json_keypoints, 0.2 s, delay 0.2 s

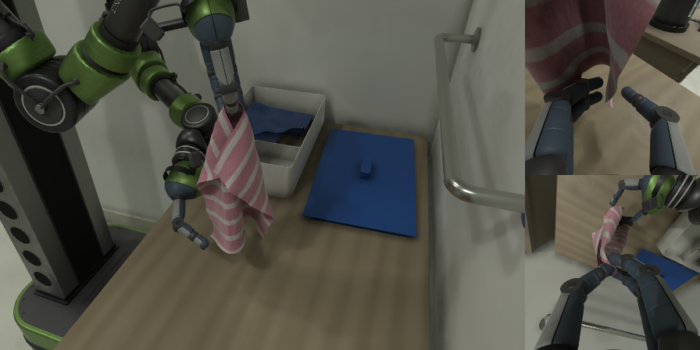R 577 -182 343, 18 0 -98, -51 86 -9, 0, tips 0 -5 145, 12 3 148, -12 3 148. L 540 -203 100, 68 -60 -42, -66 -75 0, 26, tips 0 21 146, 12 -21 147, -12 -21 147. Base. Camera 785 -626 574, -28 76 -58, 94 34 -1
{"right": {"points": [555.5, -181.8, 460.7, 581.9, -190.1, 343.5, 571.7, -173.0, 341.7], "thumb": [0.0, -4.6, 145.5], "index": [11.5, 3.0, 147.7], "middle": [-11.5, 3.0, 147.7]}, "left": {"points": [458.3, -131.4, 150.7, 524.7, -220.3, 99.7, 555.0, -186.1, 99.9], "thumb": [0.0, 21.4, 145.7], "index": [11.5, -21.4, 146.7], "middle": [-11.5, -21.4, 146.5]}, "base": [0.0, 0.0, 0.000]}

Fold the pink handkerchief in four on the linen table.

{"right": {"points": [555.5, -181.6, 460.8, 581.9, -190.0, 343.6, 571.7, -172.8, 341.8], "thumb": [0.0, 28.8, 121.0], "index": [11.5, -26.8, 128.5], "middle": [-11.5, -26.6, 128.5]}, "left": {"points": [459.7, -132.9, 151.0, 531.6, -215.6, 100.1, 550.9, -193.8, 100.3], "thumb": [0.0, 11.4, 145.7], "index": [11.5, -13.4, 146.8], "middle": [-11.5, -13.5, 146.5]}, "base": [0.0, -0.1, 0.000]}
